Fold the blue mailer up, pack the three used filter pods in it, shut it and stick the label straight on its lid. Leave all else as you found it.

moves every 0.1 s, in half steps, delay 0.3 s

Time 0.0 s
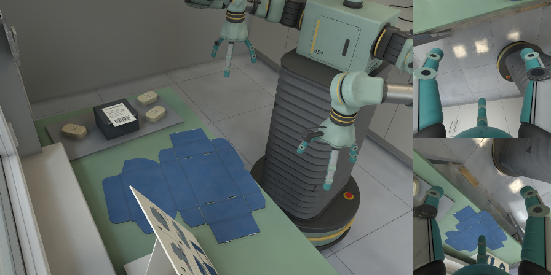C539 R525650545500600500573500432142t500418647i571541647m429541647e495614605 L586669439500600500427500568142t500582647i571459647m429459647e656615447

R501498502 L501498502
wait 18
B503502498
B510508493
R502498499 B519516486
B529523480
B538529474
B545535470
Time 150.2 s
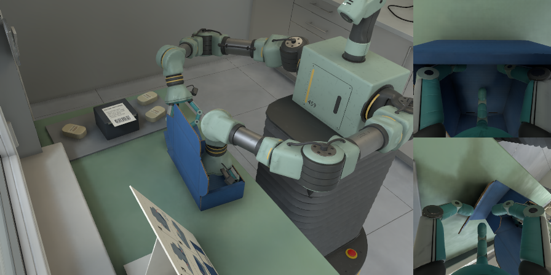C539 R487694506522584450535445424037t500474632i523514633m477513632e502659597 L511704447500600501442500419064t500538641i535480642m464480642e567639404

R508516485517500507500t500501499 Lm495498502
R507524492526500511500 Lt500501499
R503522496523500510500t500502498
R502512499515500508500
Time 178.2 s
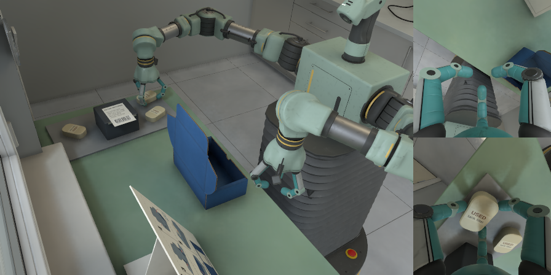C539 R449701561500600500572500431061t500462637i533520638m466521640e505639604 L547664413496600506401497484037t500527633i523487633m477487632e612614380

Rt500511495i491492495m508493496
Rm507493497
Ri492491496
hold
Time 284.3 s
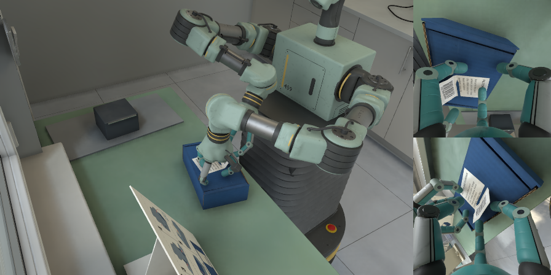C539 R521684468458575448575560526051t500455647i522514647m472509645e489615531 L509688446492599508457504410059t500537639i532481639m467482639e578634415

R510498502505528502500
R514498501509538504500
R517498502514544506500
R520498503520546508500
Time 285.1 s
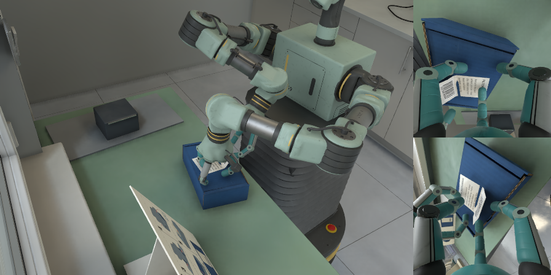C539 R523684469447576463578561513051t500455647i522514647m472509645e498612521 L509688446492599508457504410059t500537639i532481639m467482639e578634415

R510500502525512505500
R505498502517506502500 Lt500501500
hold
hold
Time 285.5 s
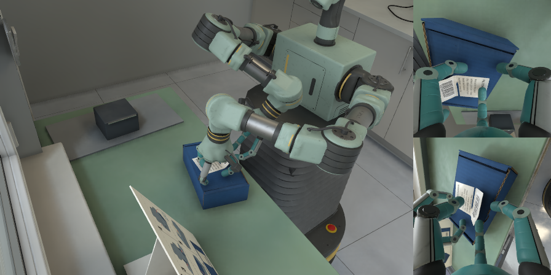C539 R525684470439578485578563507051t500455647i522514647m472509645e507610513 L509688446492599508456504410059t500537639i532481639m467482639e578634415

hold
hold
R502502504494500497500
R503508505487498493500
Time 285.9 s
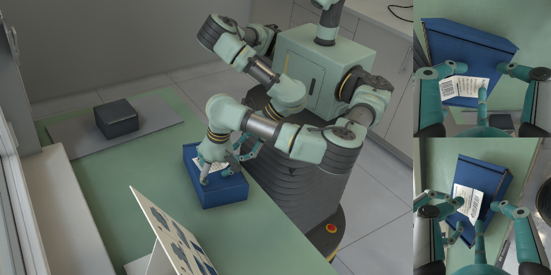C539 R526684470438578492577563509051t500455647i522514647m472509645e510610511 L509688446492599508456504410059t500537639i532481639m467482639e578634415

R503510505488498490500
R503510505492498489500
R503510505496498488500
R503512505500498487500
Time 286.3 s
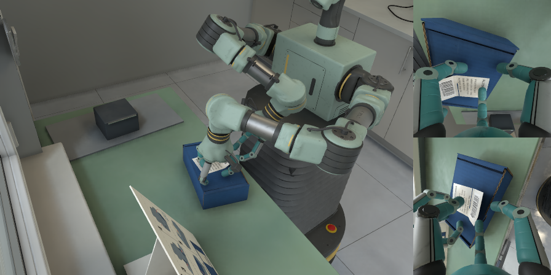C539 R526685470439578491578562508051t500455647i522514647m472509645e509610511 L509688446492599508456504410059t500537639i532481639m467482639e578634415

R502512504501496488500
R500510504502496487500
Lt500500501
hold
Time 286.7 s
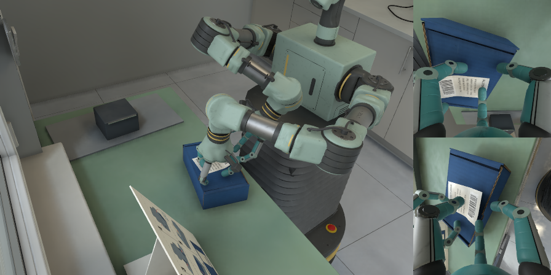C539 R527687470443581487581558507051t500455647i522514647m472509645e505613513 L509688446492599508456504410059t500537639i532481639m467482639e578634415

hold
R501500502
hold
hold
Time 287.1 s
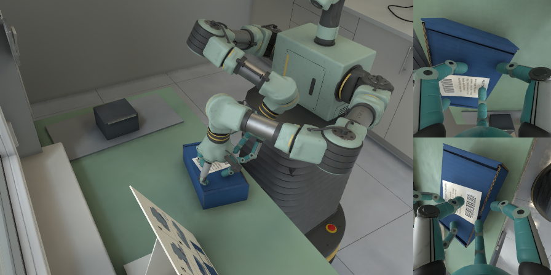C539 R527688470448585487584553509050t500455647i522514647m472508645e503615514 L509688446492599508456504410059t500537639i532481639m467482639e578634415

R499494503503500501500
R498488501504500500500 L502504504
R496482502502498499500 L502506504
R496480500497494499500 Lt500501500
R490480503490486498500 L502508504
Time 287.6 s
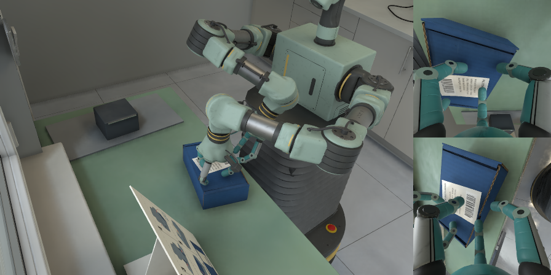C539 R527688470448585488584553509050t500455647i522514647m473508645e502615514 L509688446492599508456504410059t500537639i532481639m467482639e578634415

R485484501482474496500
R482486500474464493500
R479488500470456491500
R477490499472452490500
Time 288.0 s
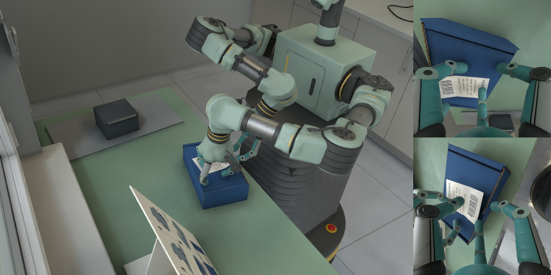C539 R526686470450585484584552512051t500455647i522514647m472508645e502614516 L509688446492599508457503410059t500537638i532481639m467482639e578634415

R476492497474450489500 Lt500500501
R478494498478452489500
R483494498481456490500 Li501500501
R488492499484468491500
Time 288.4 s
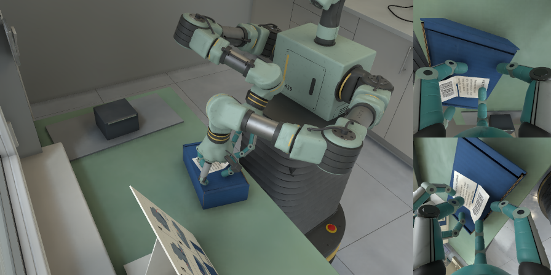C539 R523684469460583461583551524051t500455647i522514647m472509645e492616526 L509688446492599508457503410059t500537638i532481639m467482639e578634415

R493490499487480493500 Lt500500502
R496486500490490494500
R497484499493496495500
hold
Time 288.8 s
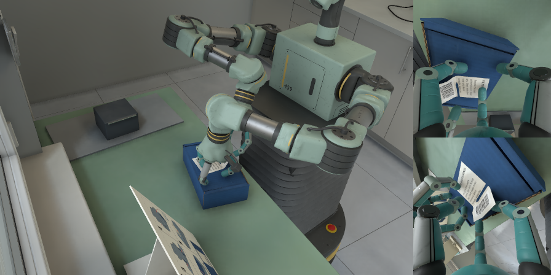C539 R521684468473581447579550536051t500455647i522514647m472509645e481622540 L509688446492599507457503410059t500537638i532481639m467482639e578634415

Lt500500501i501500500
hold
hold
R505500502509476509500t500504500i501499500m505505502
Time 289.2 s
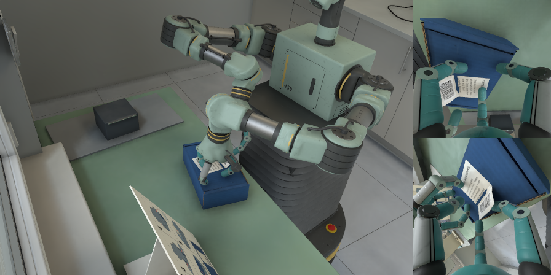C539 R520682468478579442579549537051t500455647i522514647m472509645e479624544 L509688446492599507457503410058t500537639i532481639m467482639e578634415

R510502502519456519500t500512500
R515506499535448536500t500512500e528444472
R517508498543456547500t500512500m502501500
R518508495543474552500t500502499i498499499m503498499 L504506503
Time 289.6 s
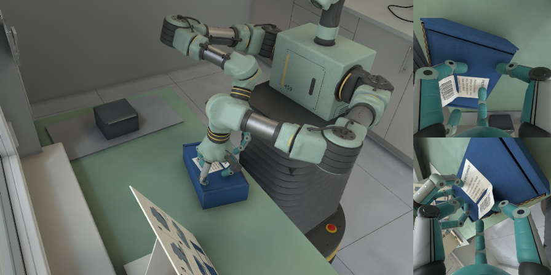C539 R521682468480579443576550542049t500457647i522513647m474511646e479624544 L509688446492599507457503410058t500536638i532481639m467482639e578634415

R513510495539494547500t500505498i492496497m508495497
R506508494526522532500t500501500i499500500m501499500 Lt500501501
R496504493514544518500t500507499i495497498m505497498
R492502493502562504500t500510498i492495496m509495496
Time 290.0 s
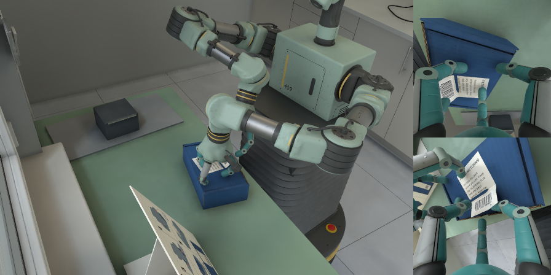C539 R523683467475585453554553565040t500469647i523513647m477513647e485615537 L509688446492599507457503410058t500536638i533481639m467482639e578634415

R488500495495564496500t500499500i503501500m497502500
R492500497493550495500t500498501i507504502m493504502
hold
Rt500500501
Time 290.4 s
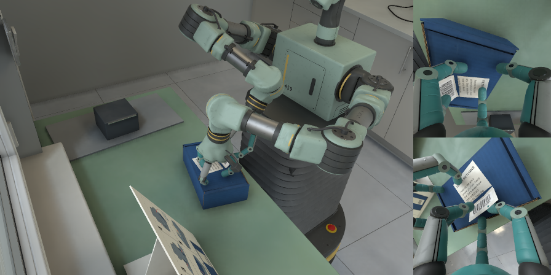C539 R522685466456585470561553559022t500477645i515509643m486508644e496609525 L509688446492599507456503410058t500536638i533481639m467482639e578634415

R501496502500504500500
hold
hold
R499498503500502500500t500504500i497498500m503498500
